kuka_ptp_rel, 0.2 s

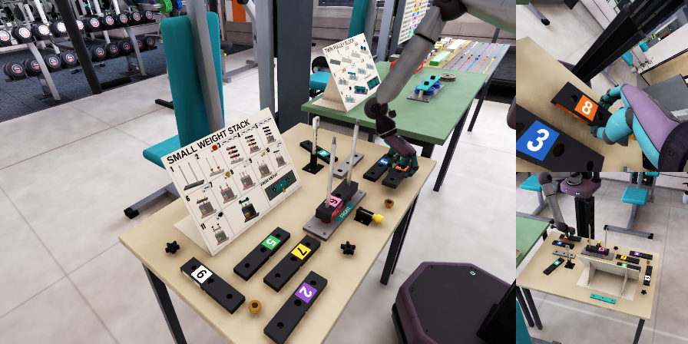R joints 4 80 27 86 -24 60 -161, 374 120 41, -6 11 -99, -98 -18 4, 40, tips 15 20 124, 23 74 125, 6 74 125, -10 40 58, -21 39 53. Torso joints 832. Base. Camera 11 1028 640, 66 -51 -56, -64 -77 -5

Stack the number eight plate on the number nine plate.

PTP_REL {A1 0.13, A2 -0.40, A3 0.12, A4 0.28, A5 0.05, A6 0.16, A7 0.04}
GRIP(25.1)
